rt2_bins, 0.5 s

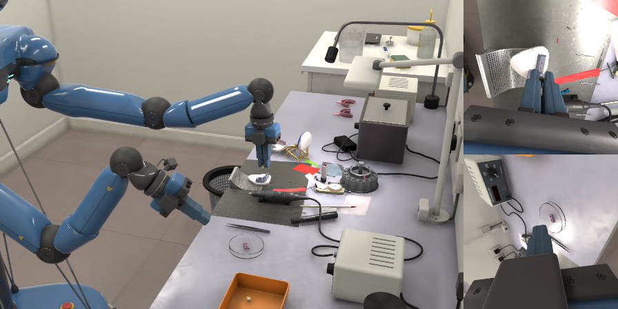R 714 -81 914, 76 17 -63, -61 -13 -78, 0. L 756 314 870, 7 0 -100, 99 -8 7, 8. Camera 1117 -1087 1625, -28 85 -45, 95 31 -1

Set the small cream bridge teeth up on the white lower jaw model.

0 128 128 128 128 128 128 252 129 131 121 128 128 128 239
